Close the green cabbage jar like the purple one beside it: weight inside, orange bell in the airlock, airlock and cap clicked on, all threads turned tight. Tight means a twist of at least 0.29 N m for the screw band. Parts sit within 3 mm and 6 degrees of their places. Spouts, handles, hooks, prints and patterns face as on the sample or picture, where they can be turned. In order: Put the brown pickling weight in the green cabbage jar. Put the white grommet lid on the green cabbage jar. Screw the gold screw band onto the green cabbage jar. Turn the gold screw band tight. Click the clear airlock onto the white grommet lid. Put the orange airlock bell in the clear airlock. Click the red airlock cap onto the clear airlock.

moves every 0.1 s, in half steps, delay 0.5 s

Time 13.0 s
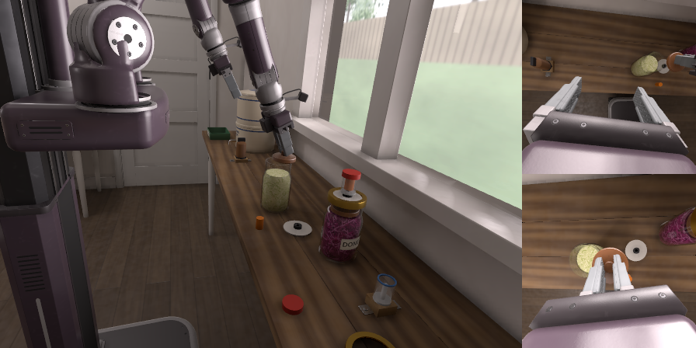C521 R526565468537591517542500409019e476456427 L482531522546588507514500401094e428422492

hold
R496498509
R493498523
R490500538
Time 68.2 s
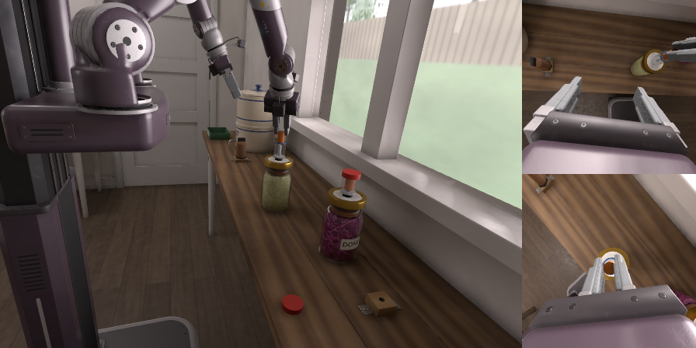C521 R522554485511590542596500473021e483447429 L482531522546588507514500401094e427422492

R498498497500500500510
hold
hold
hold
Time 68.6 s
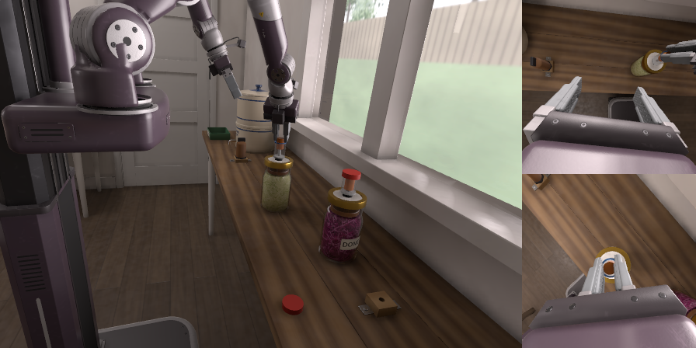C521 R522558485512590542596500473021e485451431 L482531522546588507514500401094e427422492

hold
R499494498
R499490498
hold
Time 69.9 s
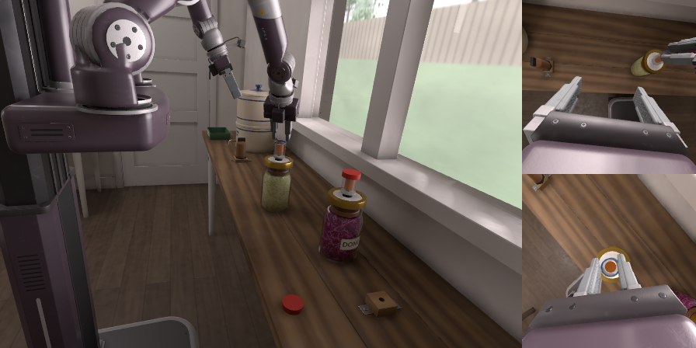C521 R522557485511590542596500473031e485450431 L482531522546588507514500401094e427422492

R503534398498518501500
R503540398498518501507
R503542403499520498500
R501542404499522498506e499528452 Le501500502
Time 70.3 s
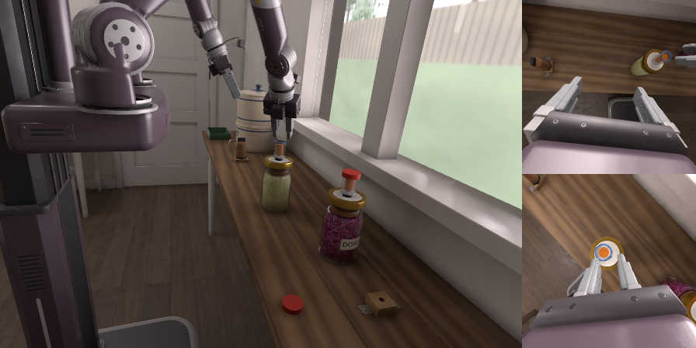C521 R522554474514590542594500467031e483445425 L482531522546588506514500401094e427422492

R501542404498524501500e501528455 Le502500503
R503544403498524501506e498534453 Le502500503
R503546403497526499500e494538450 Le501500502
R503546403499528498506
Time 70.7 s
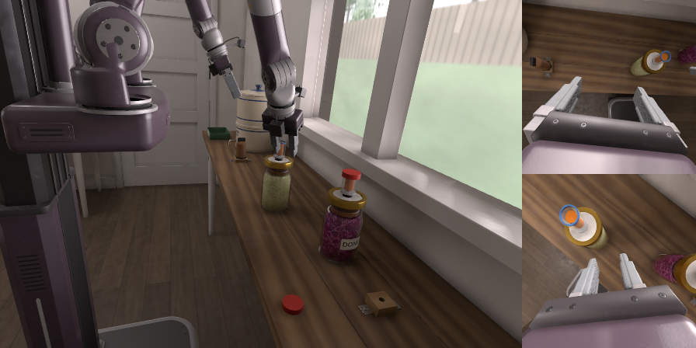C521 R523562452520590540589501455040e484447414 L482531521546588506514500401094e427422492

R502544406499528498500
R504546405498528501506
R504548405498530501500
R502548406497530499506e505542453 Le501500502
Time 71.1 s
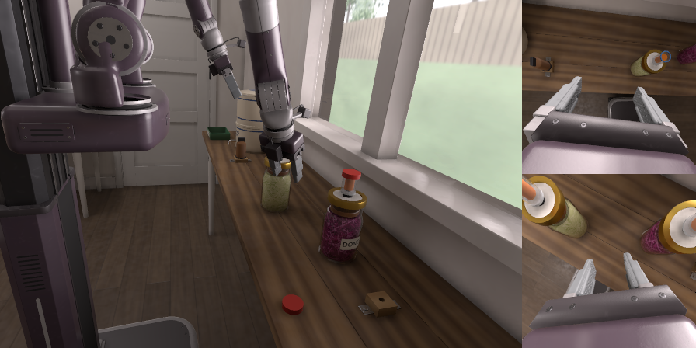C521 R524572431526590535580501440052e484454404 L482531521546588506514500401094e428422492

R502550406497530499500e514542452
R505550406499532498500e515544451 Le501500502
R506552408499532498500e514548450
R504554409497532499500e516550449 Le501500502
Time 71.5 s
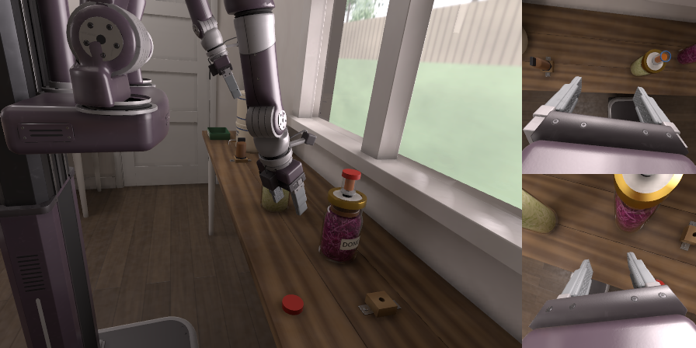C521 R524582411533590529566501424064e484463393 L482531521547588507514500401094e428422492

R504552416497528499500
R503550426497524499500
R501542446498518501500
R502530471499510498500
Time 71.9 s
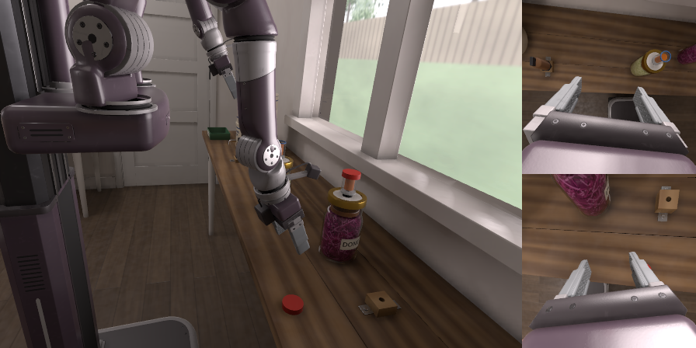C521 R525593391539590521546501411070e487472382 L482531521547588507514500401094e428422492

R500516488499504498500
hold
hold
R500498500
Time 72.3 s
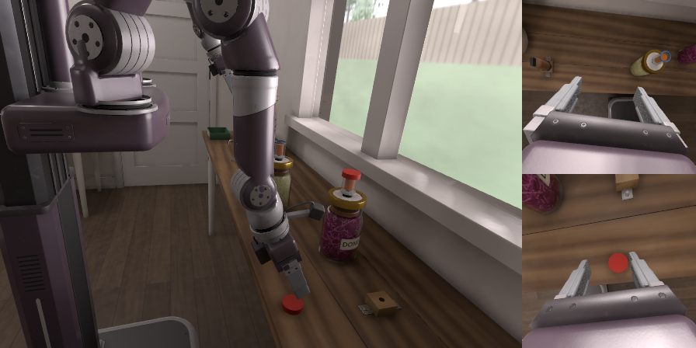C521 R525605374542590513529501404070e489484371 L482531521547588507514500401094e428422493

hold
hold
hold
hold
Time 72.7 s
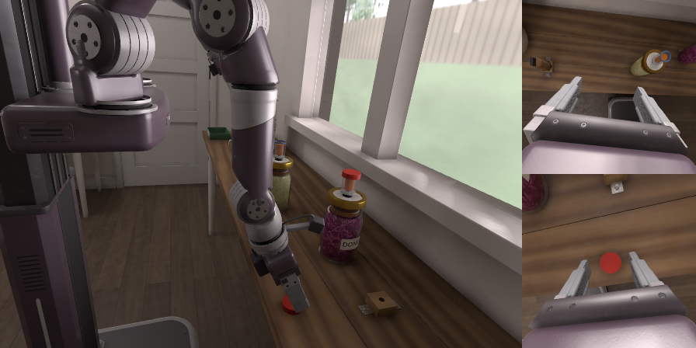C521 R525608371542590512526500403070e490488369 L482531521546588507514500401094e428422493

R498498501
hold
R498498501
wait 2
R503512501
R505524501
R504530502
R503528501
R500516500
hold
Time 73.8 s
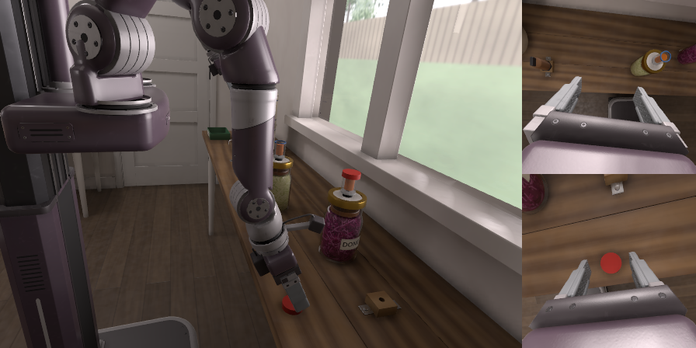C521 R526608371542590511526500403070e490488369 L482531521546588507514500401094e428422493

hold
R498498501500500500460
R498498501500500500460
R498498501500500500460
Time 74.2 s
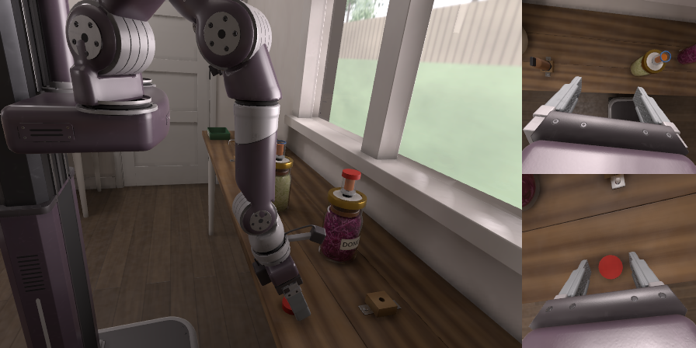C521 R527614372542590512526500403070e491494369 L482531521546588507514500401094e428422493

R499498498500500500490
R497498499500500500490
R498498501500500500490
hold
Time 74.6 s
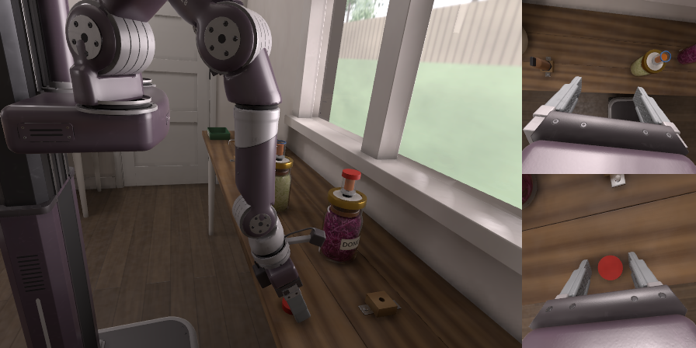C521 R527615372542590512526500403053e491495369 L482531521546588507514500401094e428422493

hold
hold
hold
hold
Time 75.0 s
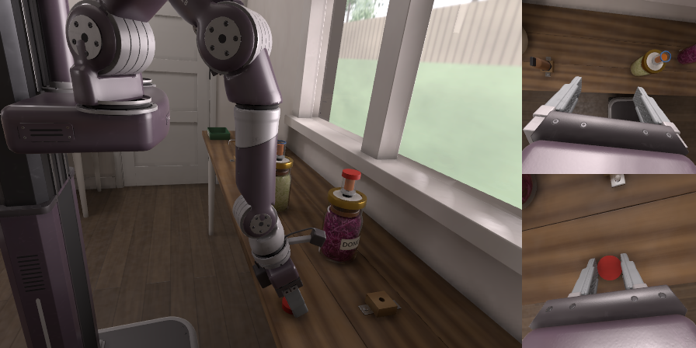C521 R527615372542590512526500403042e491495369 L482531521546588507514500401094e428422493

R497482499
R498464504
R497442518500494500500
R495428535500488500500
R495422554500480500500
R493424571500474500500
R492430581503472501500
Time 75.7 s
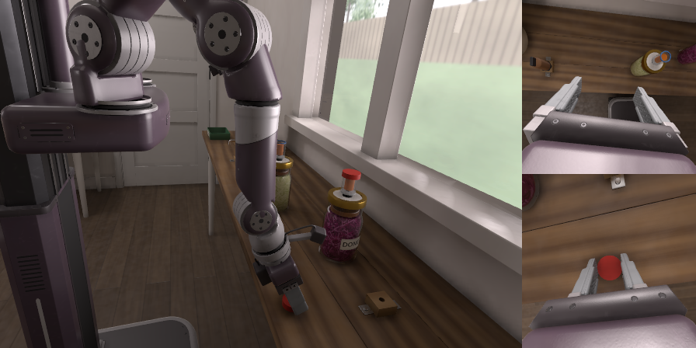C521 R527612372542590511526500403042e491493369 L482531521546588507514500401094e428422493

R492438588503468501500
R491442594503466501500
R491446594503466501500
R490450597503466501500
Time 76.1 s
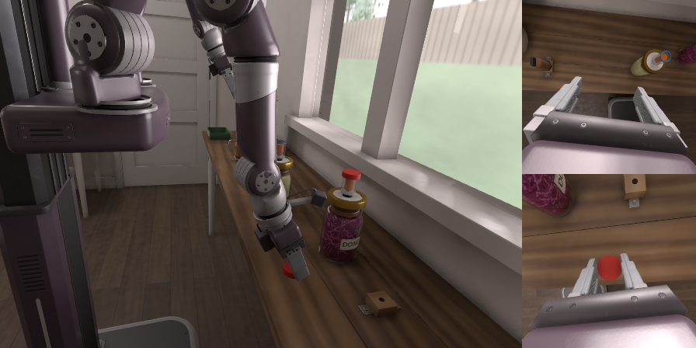C521 R526597381541590515536499407042e488479375 L482531521546588507514500401094e428422493

R491452598503466501500
R489452599502466499500
R489454599502466499500
R489454599501466502500
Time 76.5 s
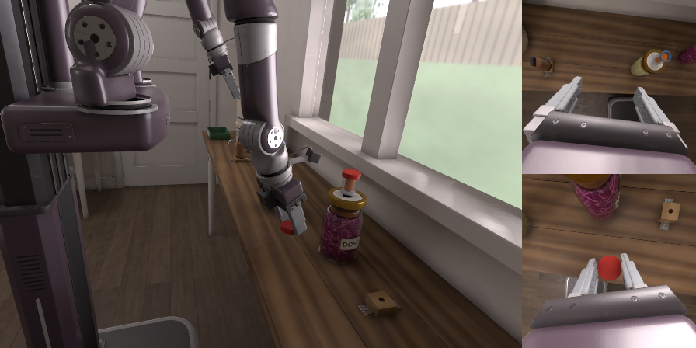C521 R525584400536590524556499417042e486466385 L482531521546588507514500401094e428422493

R488458598501470502500
R489460599503472501500
R490460601503472501500
R489458599503472501500
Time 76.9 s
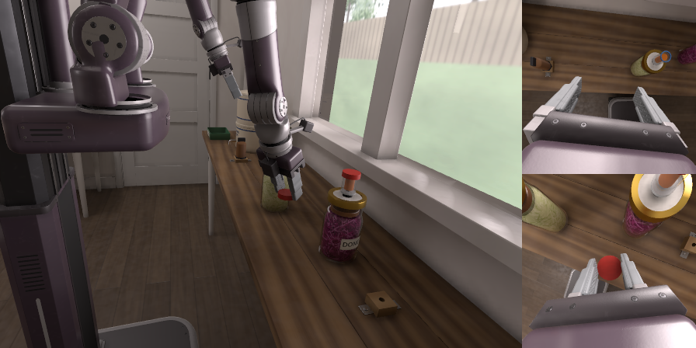C521 R523574421530590532575499434042e484457396 L482531521546588507514500401094e428422493

R490460597503474501500
R491462594501478502500
R492466584500480500500
R493476562502486499500
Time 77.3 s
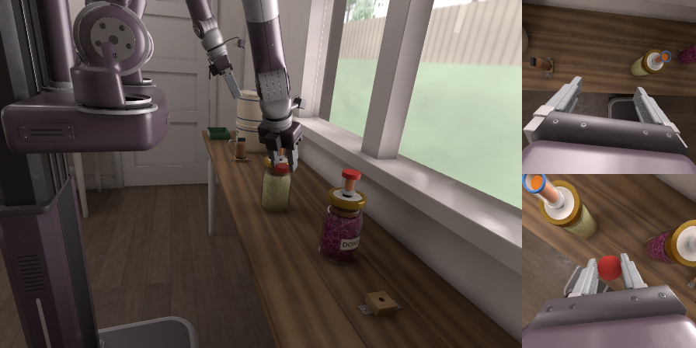C521 R521565443521590538588500452042e484450407 L482531521546588507514500401094e428422493

R496484537503492501500
R499490517
R498494508502498499500
hold
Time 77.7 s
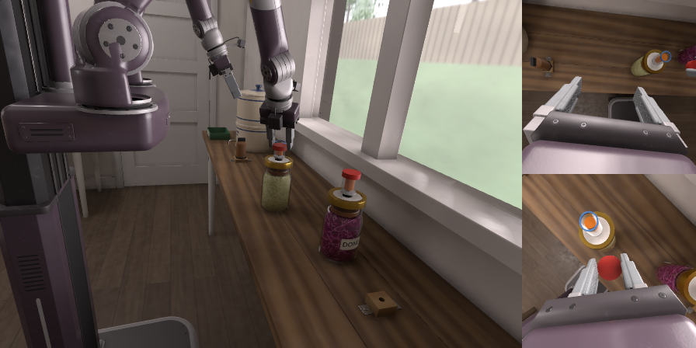C521 R520557464514590541595500468042e484444418 L482531521546588507514500401094e428422492

hold
hold
hold
hold
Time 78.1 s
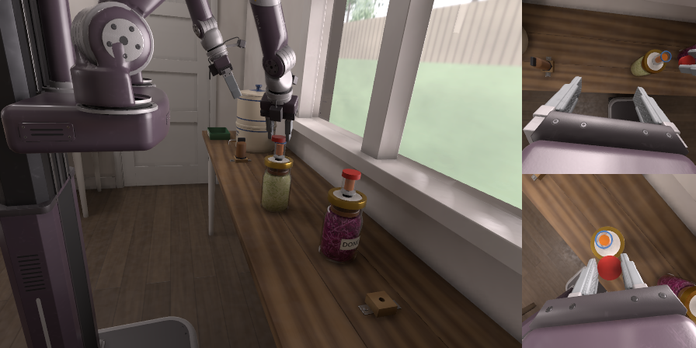C521 R519554471511590542596500473042e484443423 L482531522546588507514500401094e428422492

hold
hold
R500498496
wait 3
R501498509
R501498521
R504500535
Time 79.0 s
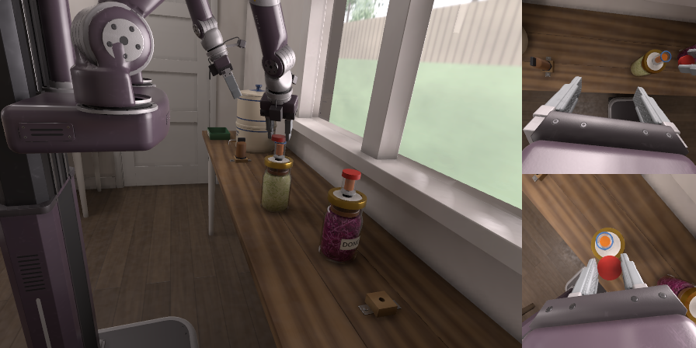C521 R519554471512590542596500474042e483443423 L482531522546588507514500401094e428422493

R508502544
R507508547
R506510538
R503512521
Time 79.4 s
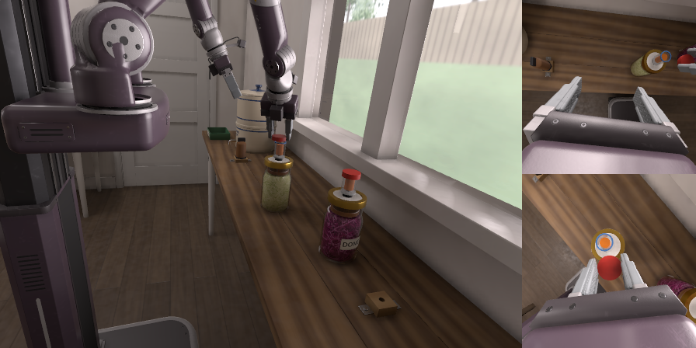C521 R520554473511590542596500474042e483443423 L482531521546588507514500401094e428422493

R501512506
R500508500
hold
hold
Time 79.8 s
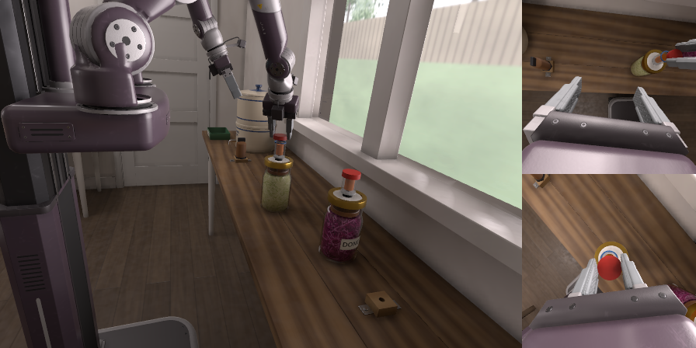C521 R521556482511590542596500474042e484447429 L482531522546588507514500401094e428422492

hold
hold
hold
R498502497
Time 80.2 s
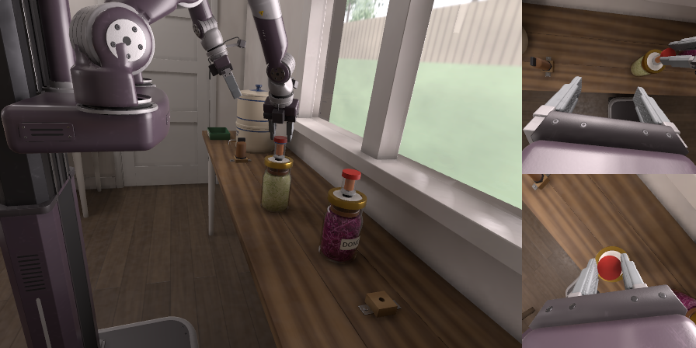C521 R522558484512590542596500474042e485450431 L482531522546588507514500401094e428422492

R498504497
R499506498
R499506498
R499508498
R499508498
R498508497
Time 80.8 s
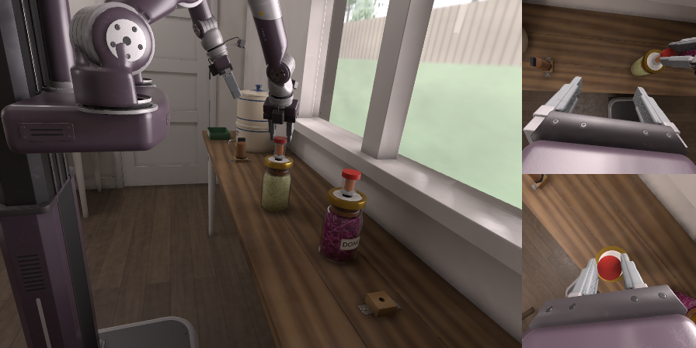C521 R522558484512590542596500474042e485450431 L482531522546588507514500401094e428422493

R498510497
R498514497
R498518497
R498520497
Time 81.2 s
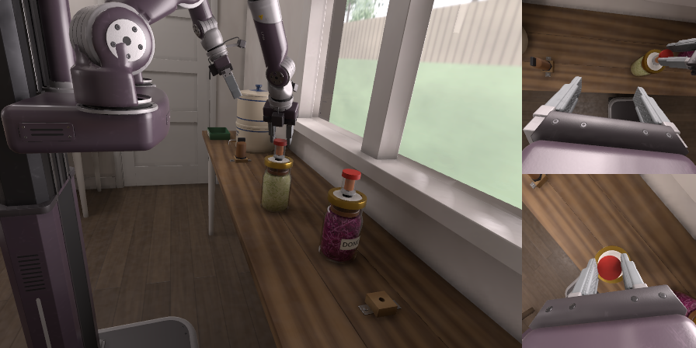C521 R522560484512590542596500474042e486451432 L482531522546588507514500401094e428422493

hold
hold
hold
R498522497
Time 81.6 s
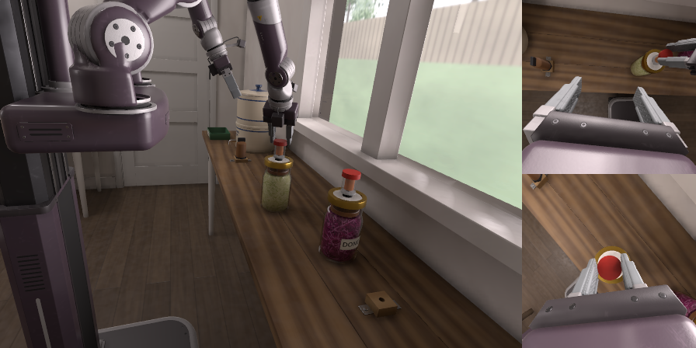C521 R522560484512589543596500474042e486452432 L482531521547588507514500401094e428422493

R498526497
R498526497
R498528497
hold
hold
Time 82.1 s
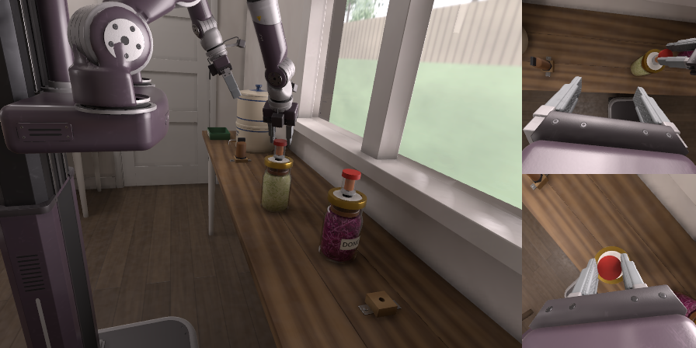C521 R522560484512589543596499474042e486452432 L482531521547588507514500401094e428422493

R498522497
R498516497
R498510497
R498508497497500502520
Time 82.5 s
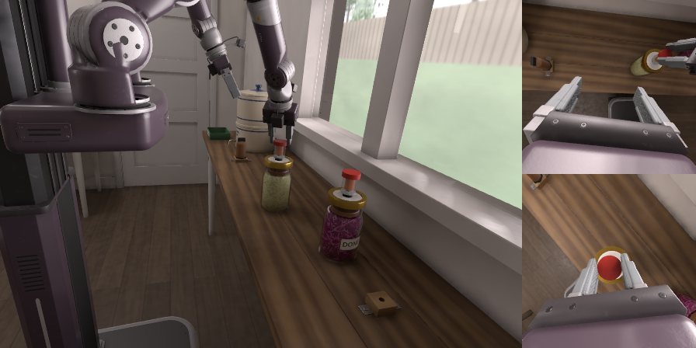C521 R522561484513589544596499474042e486452432 L481531521547588507514500401094e428422493

R498506497
hold
hold
R496496498
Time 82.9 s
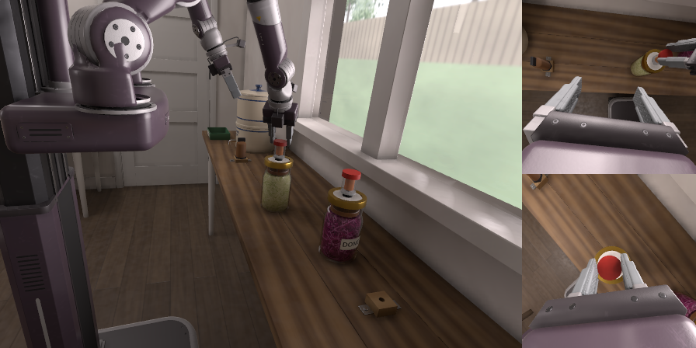C521 R522561484512589543596499474042e486452432 L482531521547588507514500401094e428422493

R496486498
R498474497
R495458491
R489446486
